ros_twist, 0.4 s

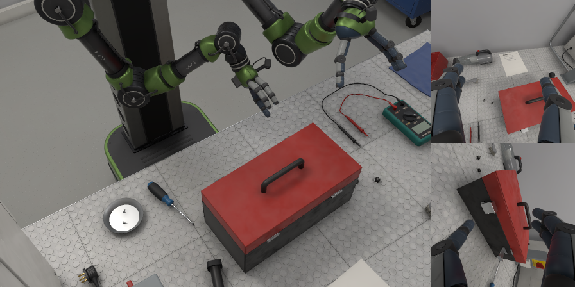R 443 188 207, 92 6 -39, 40 -20 90, 100, tips 0 -60 146, 12 57 147, -12 57 147. L 673 292 481, 80 -17 -57, -23 -97 -4, 126, tips 0 75 145, 12 -74 147, -12 -74 147. Camera 1177 -381 1251, -54 28 -80, 51 86 -4

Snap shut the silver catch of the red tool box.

right_twist: {linear: {x: -0.016, y: -0.001, z: 0.015}, angular: {x: 0.08, y: 0.10, z: -0.02}}
right_gripper: {position: 0.100}
right_thumb: {thumb_x: 0.000, thumb_y: 0.000, thumb_z: 0.000}
right_index: {index_x: 0.000, index_y: 0.000, index_z: 0.000}
right_middle: {middle_x: 0.000, middle_y: 0.000, middle_z: 0.000}
left_twist: {linear: {x: 0.000, y: 0.000, z: 0.000}, angular: {x: 0.00, y: 0.00, z: 0.00}}
left_gripper: {position: 0.126}
left_thumb: {thumb_x: 0.000, thumb_y: 0.000, thumb_z: 0.000}
left_index: {index_x: 0.000, index_y: 0.000, index_z: 0.000}
left_middle: {middle_x: 0.000, middle_y: 0.000, middle_z: 0.000}
